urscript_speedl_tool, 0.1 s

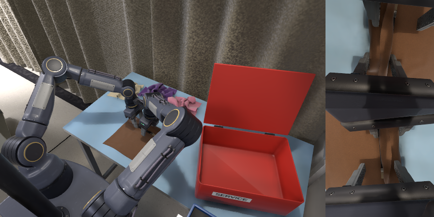R -76 826 660, -16 98 10, 53 0 85, 65. L -127 850 722, 16 98 -10, -54 0 -84, 45. Base. Camera 868, 0 72 70, 100 0 0

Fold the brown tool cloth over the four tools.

speedl(in_tool([0.000, -0.005, 0.009, 0.00, 0.00, 0.00]), a=5) # right
rq_move(104) # right
speedl(in_tool([0.000, 0.000, 0.000, 0.00, 0.00, 0.00]), a=5) # left
rq_move(155) # left
set_base([0.000, 0.000, 0.00])
